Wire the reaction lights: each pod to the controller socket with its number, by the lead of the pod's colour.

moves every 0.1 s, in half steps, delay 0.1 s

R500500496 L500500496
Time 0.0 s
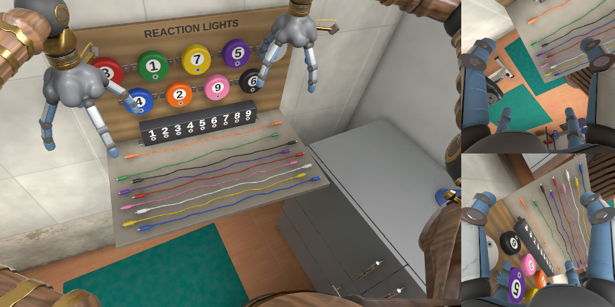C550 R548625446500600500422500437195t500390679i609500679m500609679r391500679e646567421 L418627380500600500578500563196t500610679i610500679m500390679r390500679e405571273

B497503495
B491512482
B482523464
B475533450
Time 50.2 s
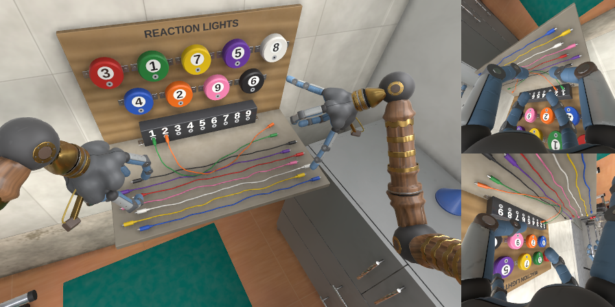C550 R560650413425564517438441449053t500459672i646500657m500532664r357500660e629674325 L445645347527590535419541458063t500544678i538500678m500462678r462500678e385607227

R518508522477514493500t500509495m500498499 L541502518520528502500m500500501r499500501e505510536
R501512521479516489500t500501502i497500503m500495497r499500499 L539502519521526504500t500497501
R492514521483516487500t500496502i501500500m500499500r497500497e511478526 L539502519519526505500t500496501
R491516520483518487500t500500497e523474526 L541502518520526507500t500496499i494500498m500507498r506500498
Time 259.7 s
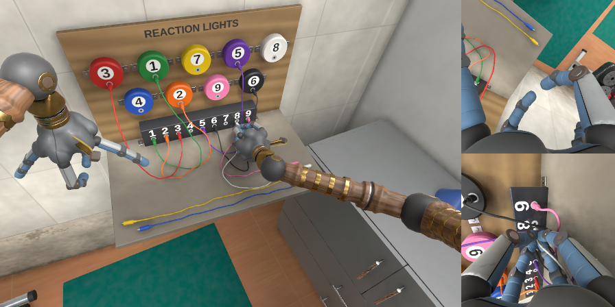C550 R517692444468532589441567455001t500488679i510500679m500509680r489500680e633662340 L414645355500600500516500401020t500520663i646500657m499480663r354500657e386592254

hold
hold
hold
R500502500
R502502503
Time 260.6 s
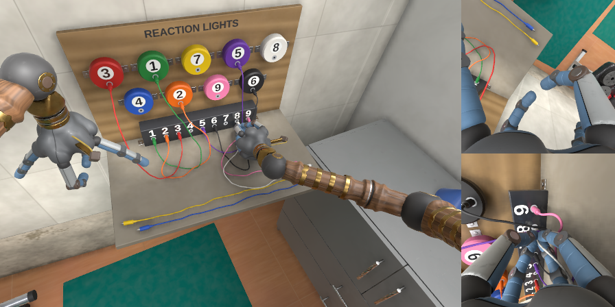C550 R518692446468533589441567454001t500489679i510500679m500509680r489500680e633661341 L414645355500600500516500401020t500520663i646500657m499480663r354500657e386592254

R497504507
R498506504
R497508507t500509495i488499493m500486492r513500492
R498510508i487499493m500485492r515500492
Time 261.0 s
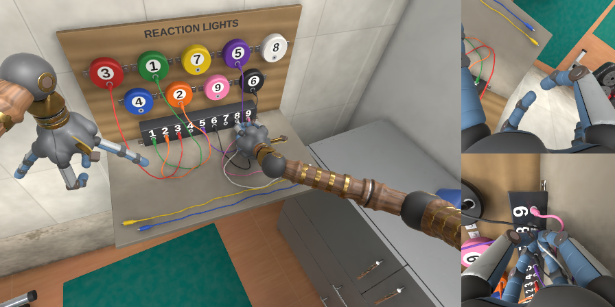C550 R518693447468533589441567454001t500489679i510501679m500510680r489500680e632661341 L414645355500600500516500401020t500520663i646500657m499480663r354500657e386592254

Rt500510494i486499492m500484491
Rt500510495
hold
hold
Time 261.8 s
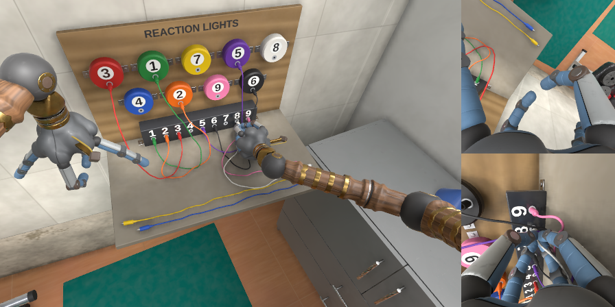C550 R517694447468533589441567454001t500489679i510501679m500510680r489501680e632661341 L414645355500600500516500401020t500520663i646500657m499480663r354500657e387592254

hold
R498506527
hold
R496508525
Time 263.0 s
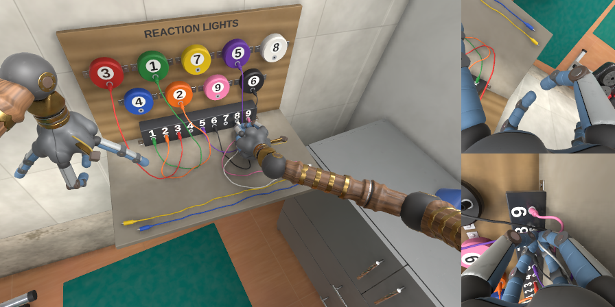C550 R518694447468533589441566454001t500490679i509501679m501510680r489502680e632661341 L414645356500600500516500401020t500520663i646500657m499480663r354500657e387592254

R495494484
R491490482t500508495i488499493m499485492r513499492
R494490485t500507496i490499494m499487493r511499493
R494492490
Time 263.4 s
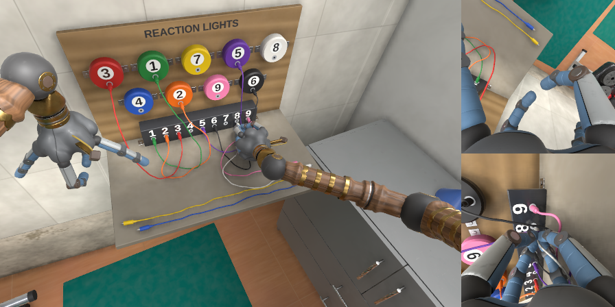C550 R517693445468533589441567454001t500489679i510501679m501510681r489501680e633662340 L414645356500600500516500401020t500520663i646500657m499480663r354500657e386592254

Ri490499495
Rr512499494
hold
hold
hold
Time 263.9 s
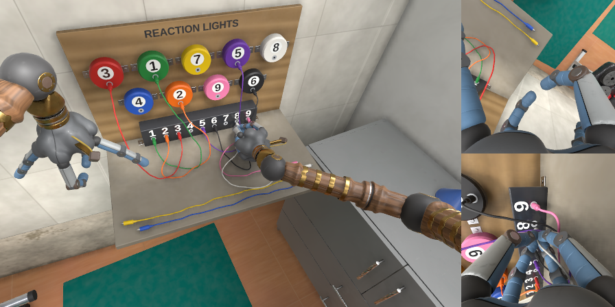C550 R517692444468533589441567454001t500489679i510501680m501510681r489501680e633662340 L414645355500600500516500401020t500520663i646500657m499480663r354500657e386592254

hold
R499498498
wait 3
R500500500
R500500504
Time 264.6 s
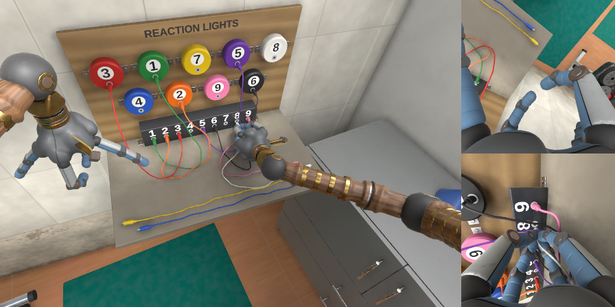C550 R517692444468533589441567454001t500489679i510501680m501510681r489501680e633662340 L414645355500600500516500401020t500520663i646500657m499480663r354500657e386592254

R502500511502502499500
R500502512
R499502510
R498502508
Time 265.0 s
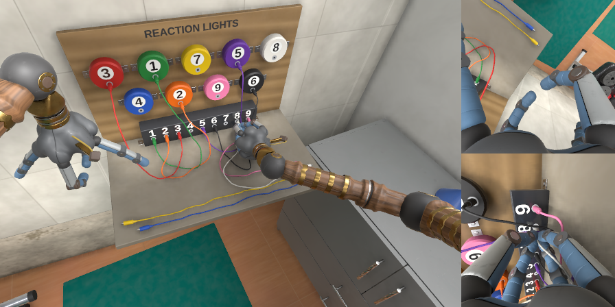C550 R517692446469532589441567455001t500489679i510501680m501510681r489501680e632661341 L414645355500600500516500401020t500520663i646500657m499480663r354500657e386592254

R498504504
R499508503
R500510504t500508496i488499493m499486492r513499493
R501510506t500509495i487499492m499484491r515499492
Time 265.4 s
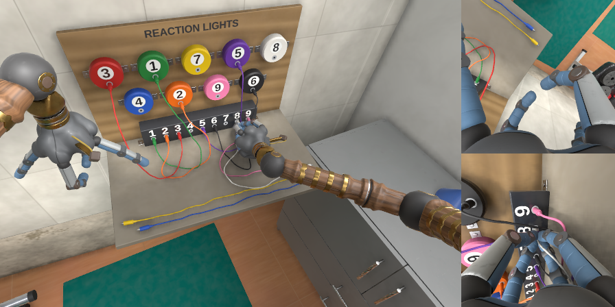C550 R517692448469532589441567455001t500489679i510501680m501510681r489501680e632661341 L414645355500600500516500401020t500520663i646500657m499480663r354500657e386592254

R500508504i486499492
hold
R498506504
hold
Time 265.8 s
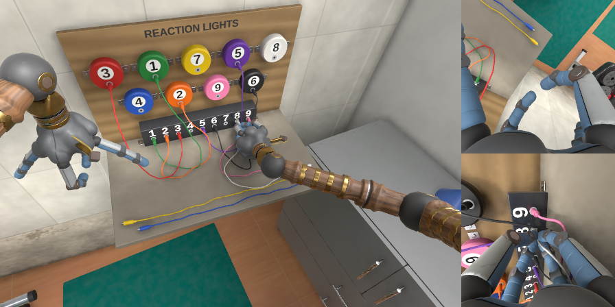C550 R518693448469532589441567455001t500489679i510501680m501510681r489501680e631661341 L414645355500600500516500401020t500520663i646500657m499480663r354500657e387592254

hold
hold
R497502507
R496502509
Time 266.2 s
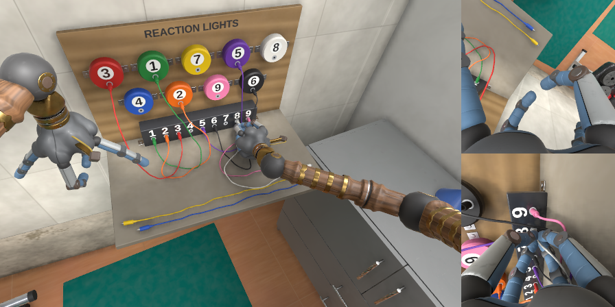C550 R518694448469532589441567455001t500489679i510501680m501510681r489501680e631661341 L414645355500600500516500401020t500520663i646500657m499480663r354500657e387592254

R495504515
R494504517
R496504516
R498502513
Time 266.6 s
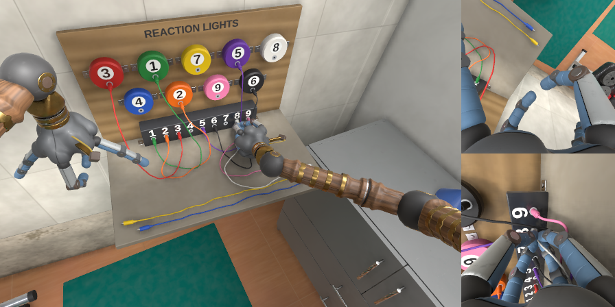C550 R517694449469532589441567455001t500489679i510501680m501510681r489501680e630661342 L414645355500600500516500401020t500520663i646500657m499480663r354500657e387592254

R498502513
hold
hold
R499502510t500507496i488499493m499486492r512499493 L502518496500498500500
R499502505t500499498i498499496m499497495r502499496 L508536493
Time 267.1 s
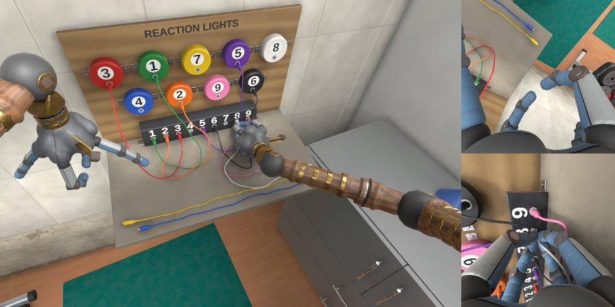C550 R517694449468532589441567455001t500489679i510501680m501510681r489501680e630661342 L414645355500600500516500401020t500520663i646500657m499480663r354500657e387592254

R499500503t500490500i510499499m499509498r491499499 L515562491500498500500e505522509
R499500498t500487500i514499499m499513498r488499499 L522582487500496500500e507534508
Rt500487501i515499501m499514500r486499501 L528596481500494500500e508546502
R499500491t500491501i514501502r492499501 L530600480502494499500e511552503
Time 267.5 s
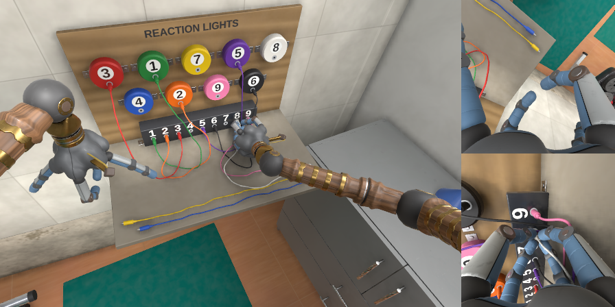C550 R517694450469532589441567455014t500482678i515499677m500516678r483501678e630661342 L418657354500600499518500402020t500520663i646500657m499480663r354500657e387598253

R502496487t500494501i512502503m500507501r497500501 L530600480502496499500e514552508
R503494482t500493501i513503503m500508501r497500500 L529600483500496500500e515552510
R507488473t500488500i517503502m500513500r492500500 L524594486500496500500e516548511
R511480461t500488500i521503501m500518500r488500500 L517582490500496500500e516542511
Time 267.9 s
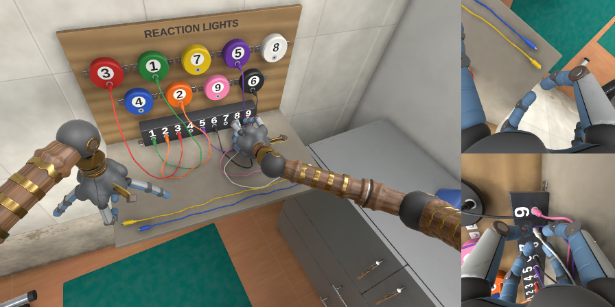C550 R518692447469532589441567455038t500470679i529499678m500528679r475500679e632661341 L425682350500600499523499403020t500520663i646500657m499480663r354500657e389611250

R512468446t500494500i518502500m500516500 L509558492e512528512
R509458434i513501499m500504500 L504534495e508514514
R502452425t500501500i502500500m500497500r497500500 L498516497
R493450418i492499500m500494500
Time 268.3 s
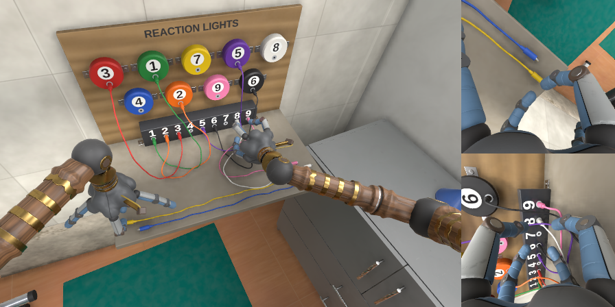C550 R521685435469532589441567455060t500462679i548501678m500542678r464500679e638663337 L428693349500600499524499403020t500520663i646500657m499480663r354500657e391618249

R485452416501498502500i490499501e524502486
R478454420501492502500i492499500e526500489
R474460429505484504500e535496488
R471466436509476507500i498500500
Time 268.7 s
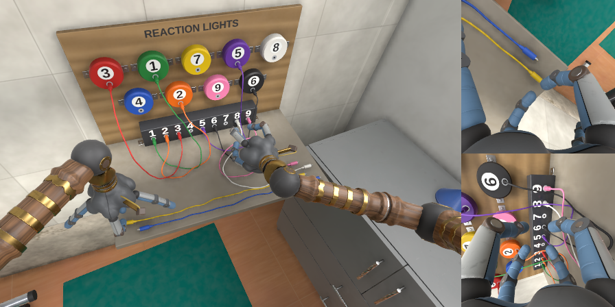C550 R517674417464531588442567453055t500462679i539500679m500537678r463500679e640664335 L427693349500600499524499403020t500520663i646500657m499480663r354500657e391618249

R471468440510472508500
R471470443512470509500i499500500
R466472443516468511500
R466474443517468513500
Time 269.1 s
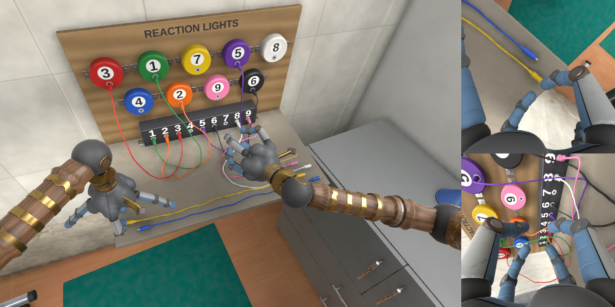C550 R510667405445521581448567447055t500462679i538500679m500537678r463500679e648662333 L427693349500600499524500403020t500520663i646500657m499480663r354500657e391618249

R467474445519472512500
R466472443519472512500
R466472443513474506500
R467470445505474497500
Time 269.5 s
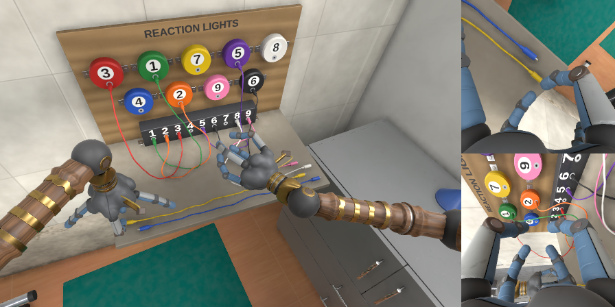C550 R503660392428506569454570446055t500462679i537500679m500537678r463500679e653662329 L427693349500600499524500403020t500520663i646500657m499480663r354500657e391618249

R466468446496474486500
R467468448490474480500
R467468445489472478500
R467468445490470480500
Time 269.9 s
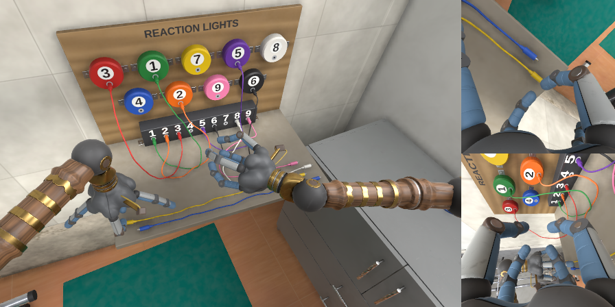C550 R496654380418517554473572436055t500462679i537500679m500537678r463500679e655647344 L427693349500600499524499403020t500520663i646500657m499480663r354500657e391618250

R466466446490470483500
R467468448491470485500
R471472452493470488500
R475476459492474491500
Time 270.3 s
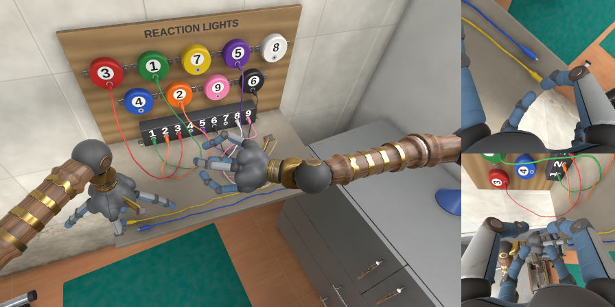C550 R488647369411530533496569428055t500462679i537500679m500537678r463500679e650619363 L427693349500600499524499403020t500520663i646500657m499480663r354500657e391618249

R482484474494484494500
R490492487498492497500
R497500495500496500500
hold
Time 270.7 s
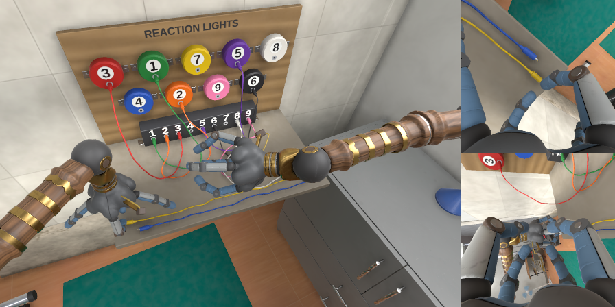C550 R485644363409534523507567426055t500462679i537500679m500537678r463500679e646604369 L427693349500600499524500403020t500520663i646500657m499480663r354500657e391618249

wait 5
R498502497
hold
hold
hold
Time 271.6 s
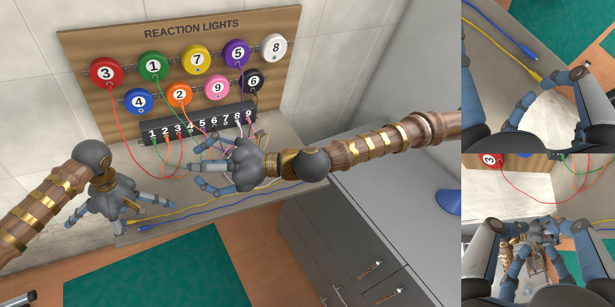C550 R485645363409534522507567426055t500462679i537500679m500537678r463500679e647604369 L427693349500600499524500403020t500520663i646500657m499480663r354500657e391618249

L498510497
L498520497
L498532497502500499500
L498542497
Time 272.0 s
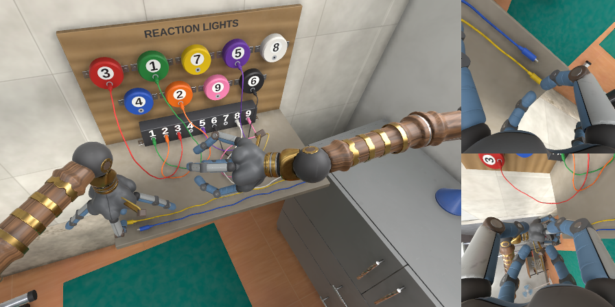C550 R485645363409534522507567426055t500462679i537500679m500537678r463500679e647604369 L427696349500600500524500403020t500520663i646500657m499480663r354500657e392619249

L498540497
L499532498
L499520498
L499512498e502496515
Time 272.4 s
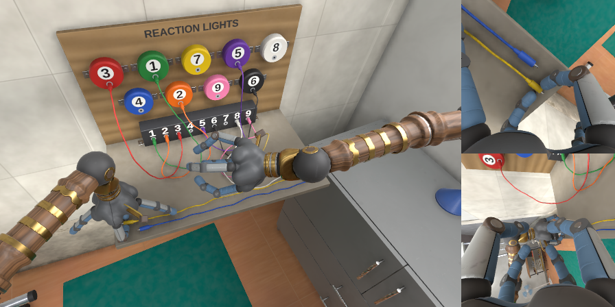C550 R485645363409534522507567426055t500462679i537500679m500537678r463500679e647604369 L427703349500600500524500403020t500520663i646500657m499480663r354500657e393624248

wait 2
Lm501500501
hold
Lt500498501m501502501
Lt500496500m500505500
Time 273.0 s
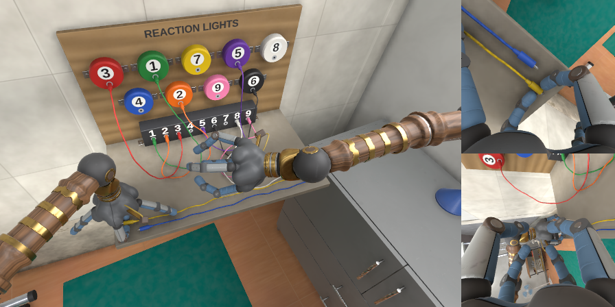C550 R485645363409534522507567426055t500462679i537500679m500537678r463500679e647604369 L427704349500600500524500403019t500519662i646500657m500481663r354500657e393623249

Lt500495500
Lt500495500m500505500
Lt500496500m500505500
Lt500500499i500500501m500502498r501500501
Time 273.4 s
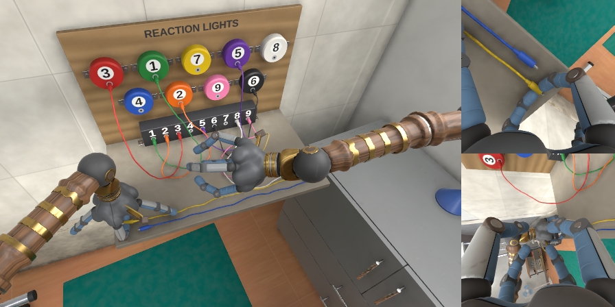C550 R485645363409534522507567426055t500462679i537500679m500537678r463500679e647604369 L427704349500600500524500403010t500515663i646500657m500485663r354500657e393623249

Lt500497497i497500503m500506495r506500505
Lt500494495i493500506m500510492r507500506
Lt500493495i493500506r508500506
L499498498i492500506m500510493r508500506
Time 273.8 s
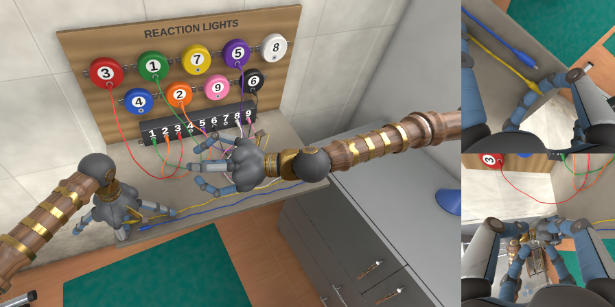C550 R485645363409534522507567426055t500462679i537500679m500537678r463500679e647604369 L427704349500600500524500403008t500514662i643500660m500487661r359500662e393623249

L499492498i492500506r508500506
L498478497i492500506r508500505
L499464498i492500506m500510493r508500505
L501446502500502500500i492500505r508500505
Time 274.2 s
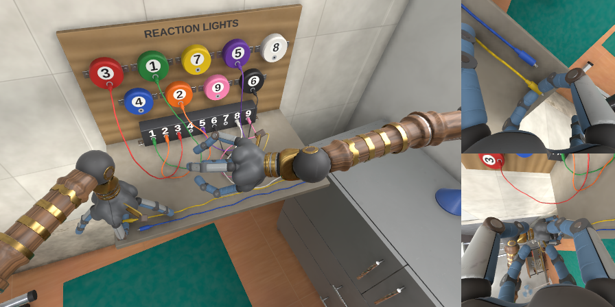C550 R485645363409534522507567426055t500462679i537500679m500537678r463500679e647604369 L427700349500600500524500403007t500514662i635500666m500487661r369500669e393623248

L507434508501506497500i492500505r508500505e492462530
L522432522499514494500i492500505r509500505e496458549
L538434536498522492500i492500505r509500504e505462567
L548436549498530489500i491500505e513464581
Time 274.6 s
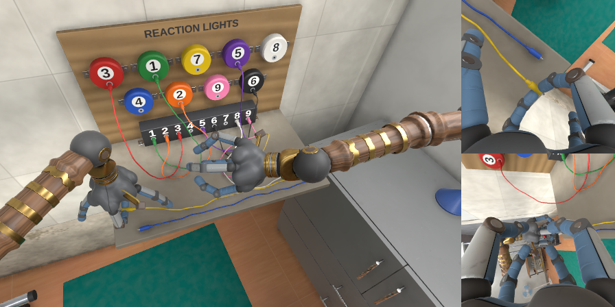C550 R485645363409534522507567426055t500462679i537500679m500537678r463500679e647604369 L430688351502600500519500402007t500514662i627500671m500487661r377500674e391616252

L552436555499534487500e518464585
L554438556500534484500e523468586
L555440553501532486500i497500501r501500501
L545446545502528487500
